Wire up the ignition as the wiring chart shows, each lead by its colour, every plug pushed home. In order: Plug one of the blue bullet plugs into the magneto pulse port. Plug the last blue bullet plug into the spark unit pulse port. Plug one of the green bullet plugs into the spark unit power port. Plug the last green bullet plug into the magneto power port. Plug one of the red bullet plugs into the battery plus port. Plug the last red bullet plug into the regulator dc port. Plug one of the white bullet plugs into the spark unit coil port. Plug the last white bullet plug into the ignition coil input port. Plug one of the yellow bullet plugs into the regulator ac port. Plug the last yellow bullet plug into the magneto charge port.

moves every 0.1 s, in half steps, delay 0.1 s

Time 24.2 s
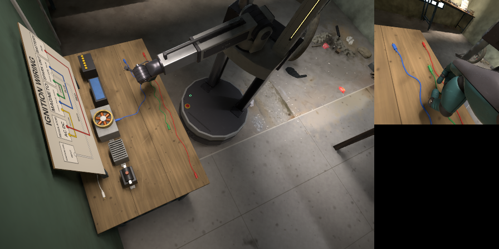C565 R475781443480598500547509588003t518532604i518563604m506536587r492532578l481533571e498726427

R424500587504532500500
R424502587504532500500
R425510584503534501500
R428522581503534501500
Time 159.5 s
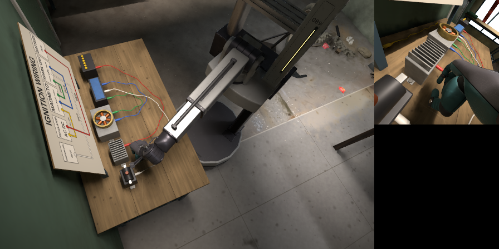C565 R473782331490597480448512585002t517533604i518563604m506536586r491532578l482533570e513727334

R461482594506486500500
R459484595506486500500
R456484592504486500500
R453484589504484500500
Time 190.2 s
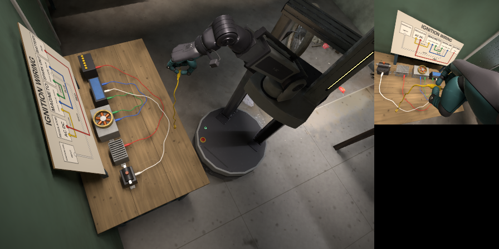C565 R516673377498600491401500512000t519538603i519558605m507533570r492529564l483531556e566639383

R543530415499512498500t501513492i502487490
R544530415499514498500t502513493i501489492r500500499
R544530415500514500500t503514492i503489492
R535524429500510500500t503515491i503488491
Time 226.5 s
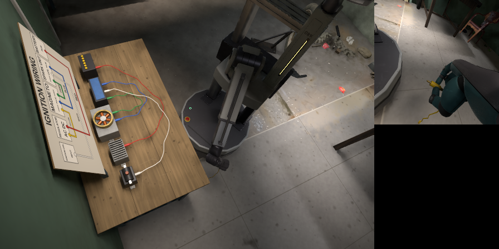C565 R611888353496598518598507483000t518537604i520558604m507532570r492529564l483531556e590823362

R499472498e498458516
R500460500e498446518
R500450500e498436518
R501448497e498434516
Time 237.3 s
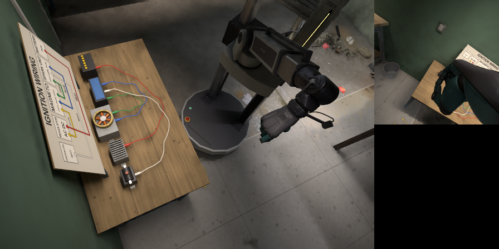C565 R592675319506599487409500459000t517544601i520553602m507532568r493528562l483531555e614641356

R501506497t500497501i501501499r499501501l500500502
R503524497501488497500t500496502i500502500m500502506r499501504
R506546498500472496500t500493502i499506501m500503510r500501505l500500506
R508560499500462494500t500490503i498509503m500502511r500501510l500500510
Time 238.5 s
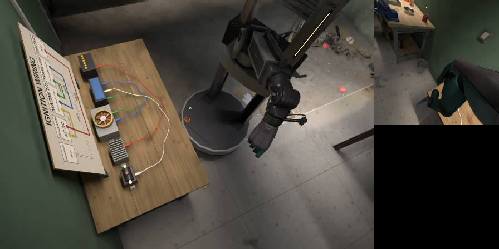C565 R597700320520598498445509417004t517531604i518565605m506536586r491531576l482532567e603663364

R510564498507460495500l500500501
R510566498507460495500l500500501
R511568500505460496500l500500501
R510570503504462499500
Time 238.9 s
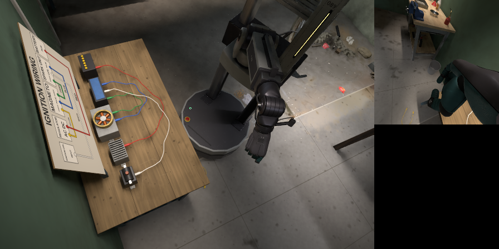C565 R600714320522597510474515405004t517532604i518565605m506536586r491531578l482532569e598672362

R510572505504462499500
R511574506504460499500
R510574509504460499500l501500501
R511576511502460499500
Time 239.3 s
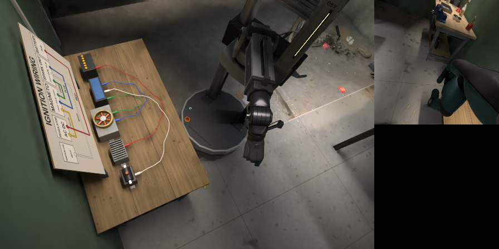C565 R602729322519596518503518402003t517533604i518565605m506536586r491531578l481532570e594684360

R509580514502460499500
R509584514500460500500
R510584515500462500500
R509586518498462501500
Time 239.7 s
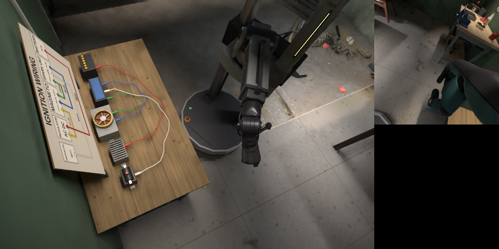C565 R604745326513596524531519407003t517533604i518565605m506536586r491531579l482532570e592696358

R509590522497460499500
R509592524496460500500
R509592524496460500500
R508594527496462500500
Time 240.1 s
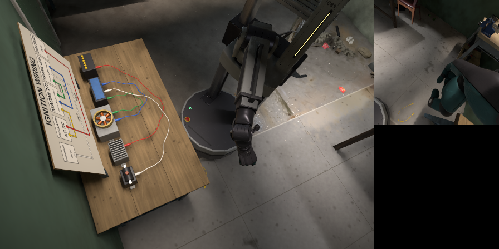C565 R605761330507597525553518417003t517533604i518565605m506536586r491531579l482532570e591711359

R504596528495462498500
R503596529495460498500
R503598529495460498500
R503598529495460498500
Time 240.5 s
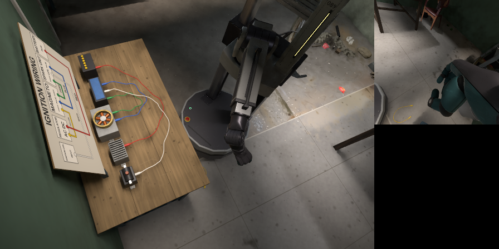C565 R607783337500598522577514438003t517533604i518565605m506536586r491531579l482532570e590727360

R501598530497460497500
R501596530497462497500
R499596532497462497500
R500596534497460497500
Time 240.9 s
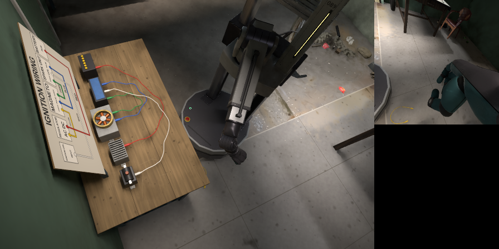C565 R607801342497598519591511459003t517533604i518565605m506536586r491531579l482532570e589744360

R501596536496460495500
R501596536496460495500
R501596536496462495500
R502596538496462495500
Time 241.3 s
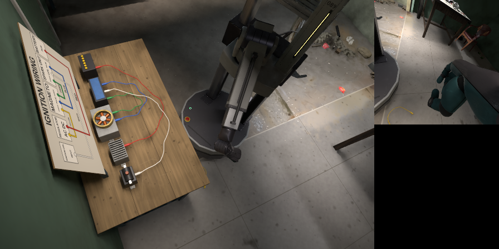C565 R607823351495599514599506489003t517533604i518565605m506536586r491531579l482532570e588761361

R500594539496462495500
R501584536496464495500
R501572532496470495500
R501546519499482496500
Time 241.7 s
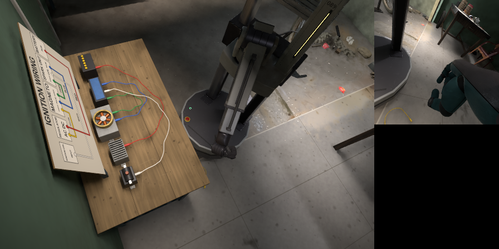C565 R607842359496599509599503516003t517533604i518565605m506536586r491531579l482532570e589778363

R498520507
hold
hold
hold
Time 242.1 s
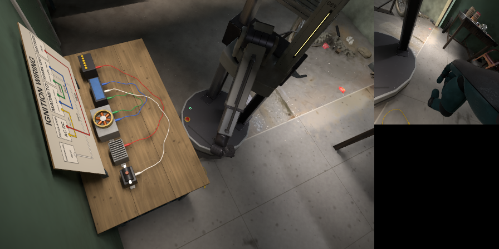C565 R607847362497600508597501524003t517533604i518565605m506536586r491531579l482532570e589784363

hold
hold
hold
R500502500
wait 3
R501504497
R501508497
R499516498e500500517
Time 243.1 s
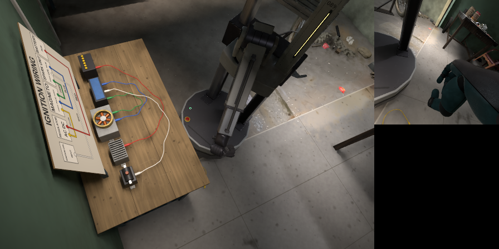C565 R607847362497600508597501524003t517533604i518565605m506536586r491531579l482532570e589783364

R499522498e496508519
R499528498e499514520
R501534497e501520519
R501540497e500524517
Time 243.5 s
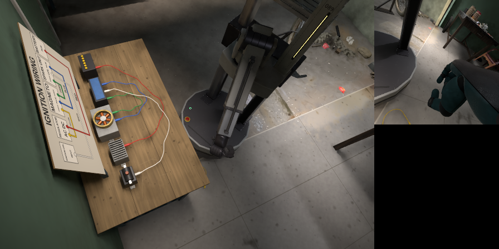C565 R607851362497600508597501524003t517533604i518565605m506536586r491531579l482532570e589787364

R499546498e498530516
R499548498e498532518
R499542498e498526518
R499526498e500512517
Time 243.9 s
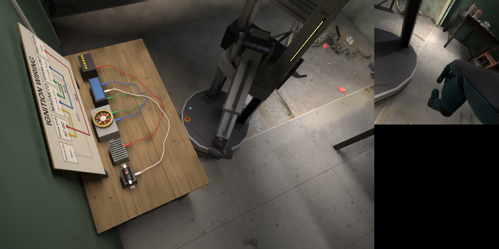C565 R607858362497600508597501524003t517533604i518565605m506536586r491531579l482532570e589796363

R499526498e498512518
R499538498e498524518
R501548497e498534518
R502548499e500534517
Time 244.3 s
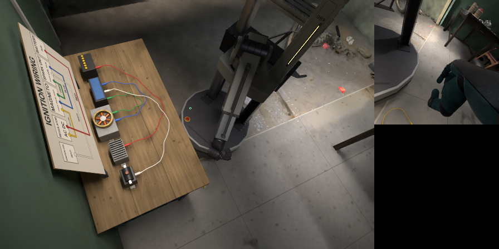C565 R607866362497600508597501524003t517533604i518565605m506536586r491531579l482532570e589802363

R500548500e498534518
R499548498e498534518
R499546498e497530514
R499542498e499528515
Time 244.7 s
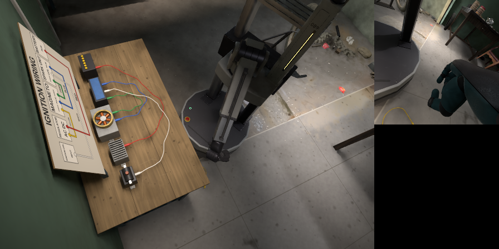C565 R607874362497600508597501524003t517533604i518565605m506536586r491531579l482532570e589811364

R499546498e499532515
R501548497e499534515
R502550499e499536515
R500552500e499536515
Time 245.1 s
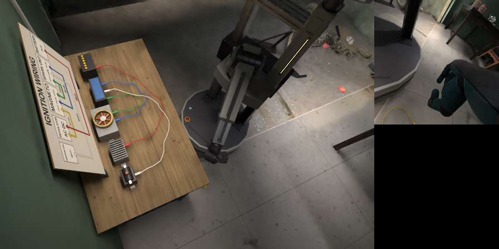C565 R607885362497600508597501524003t517533604i518565605m506536586r491531579l482532570e589821364

R500550500e499534513
R499548498e499534515
R499546498e499532513
R499550498e499534513
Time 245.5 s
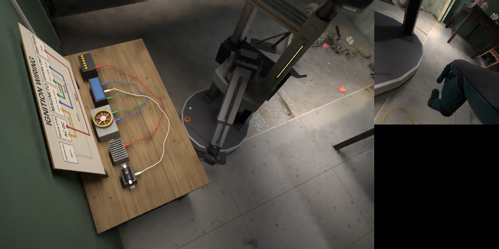C565 R607894362497600508597501524003t517533604i518565605m506536586r491531579l482532570e589830364

R499542498e499528513
R499538498e499524513
R500544500e499530515
R502550499e499536515
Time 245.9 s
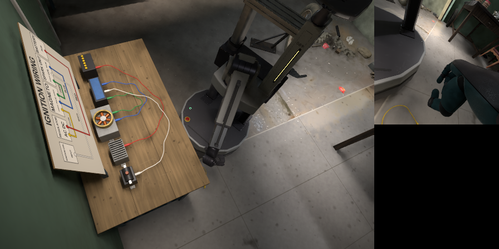C565 R607902362497600508597501524003t517533604i518565605m506536586r491531579l482532570e589839364

R502552499e501536513
R499544498e499530513
R499538498e500524511
R499540498e499526513
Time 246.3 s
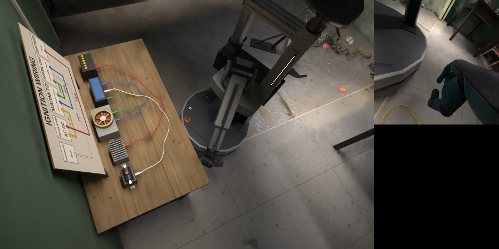C565 R607912362497600508597501524003t517533604i518565605m506536586r491531579l482532570e589848364

R500540500e499526513
R500542500e499528513
R500548500e501534513
R499552498e500538511
